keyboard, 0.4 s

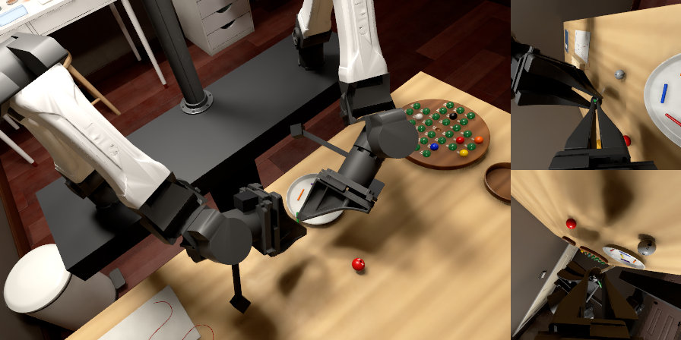R -18 546 267, 78 41 47, -62 41 68, 22. L -5 534 292, -58 47 -67, 18 87 45, 3. Camera 1429, -13 79 59, 99 17 0

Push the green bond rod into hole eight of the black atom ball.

R> x10 L> f1 z15
